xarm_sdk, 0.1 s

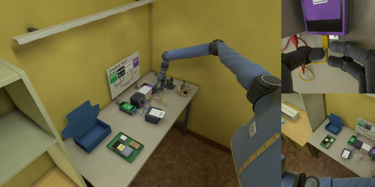R 651 -823 43, 17 39 -90, -48 -77 -42, 5, tips 0 -17 159, 15 11 161, -15 9 159. Base. Camera 503 497 1047, 19 -76 -62, -98 -21 -4
arm.set_servo_cartesian([651.1, -823.1, 43.3, -155.0, 3.2, -30.8])
arm.set_gripper_position(27)
arm.move_thumb(0.0, -17.1, 159.1)
arm.move_index(15.2, 11.3, 161.1)
arm.move_middle(-15.2, 9.3, 159.2)
base.move(0.0, 0.0, 0.0)

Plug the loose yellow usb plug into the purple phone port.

arm.set_servo_cartesian([650.3, -821.4, 46.6, -157.9, 3.1, -31.0])
arm.set_gripper_position(134)
arm.move_thumb(0.0, -28.1, 160.1)
arm.move_index(15.2, 21.3, 161.1)
arm.move_middle(-15.2, 20.3, 160.2)
base.move(-0.2, 0.1, 0.0)
